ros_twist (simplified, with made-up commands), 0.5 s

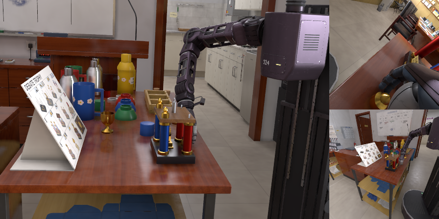R 302 -217 776, 0 0 -100, 29 96 0, 38, tips 12 14 104, 20 64 105, 6 64 106, -9 33 55, -18 33 50. Base. Camera 1051 1065 1245, -43 -87 -23, -90 43 5

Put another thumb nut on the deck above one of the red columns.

twist: {linear: {x: 0.000, y: 0.000, z: -0.002}, angular: {x: 0.00, y: 0.00, z: 0.00}}
gripper: {position: 0.027}
thumb: {thumb_x: 0.002, thumb_y: 0.011, thumb_z: 0.000}
index: {index_x: 0.000, index_y: -0.010, index_z: 0.000}
middle: {middle_x: -0.002, middle_y: -0.012, middle_z: -0.002}
ring: {ring_x: 0.000, ring_y: 0.000, ring_z: 0.000}
little: {little_x: 0.000, little_y: 0.000, little_z: 0.000}
cmd_vel: {linear: {x: 0.000, y: 0.000}, angular: {z: 0.000}}
